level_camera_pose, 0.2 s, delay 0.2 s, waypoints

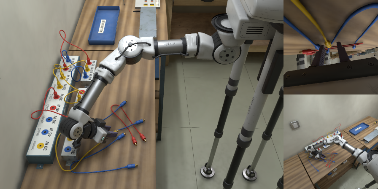R -133 960 796, 54 68 50, -68 0 73, 33. Base. Camera 1804, -1 69 73, 100 1 0
R467740449554568550432500573033 B500500500

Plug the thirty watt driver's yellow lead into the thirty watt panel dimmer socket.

R467743449
